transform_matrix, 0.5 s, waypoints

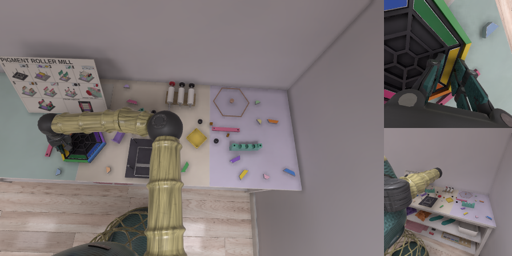R 505 403 39, -19 23 -96, -60 75 29, 24. Base. Camera 367 -207 1000, 36 2 -93, 19 -98 5
matrix: -0.780 -0.598 -0.187 0.505 -0.626 0.746 0.228 0.403 0.003 0.294 -0.956 0.039; gripper: 0.024
base: 0.000 0.000 0.000

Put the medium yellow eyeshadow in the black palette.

matrix: -0.785 -0.593 -0.178 0.505 -0.619 0.752 0.225 0.401 0.001 0.287 -0.958 0.052
